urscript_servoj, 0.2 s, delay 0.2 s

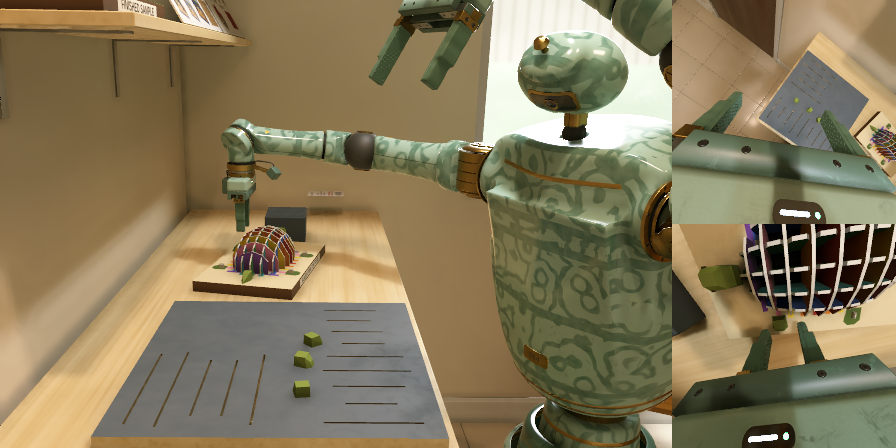R joints 107 72 -87 50 -132 116 149, 490 -668 96, 0 -1 -100, 49 87 -1, 37. L joints 154 22 -86 80 150 -129 106, 522 107 473, 53 0 -85, 0 -100 0, 110. Torso joints 199. Base. Camera 916 751 490, -42 -87 -26, -90 43 2
servoj([1.8722, 1.2607, -1.5159, 0.8768, -2.3086, 2.0242, 2.5936]) # right
rq_move(169) # right
servoj([2.6877, 0.3895, -1.5073, 1.3958, 2.6213, -2.2485, 1.8490]) # left
rq_move(0) # left
set_torso([0.199])
set_base([0.000, 0.000, 0.0000])

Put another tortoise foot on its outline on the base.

servoj([1.9778, 1.2969, -1.5517, 1.0547, -2.3717, 2.1462, 2.3608]) # right
set_base([0.000, 0.000, 0.0002])
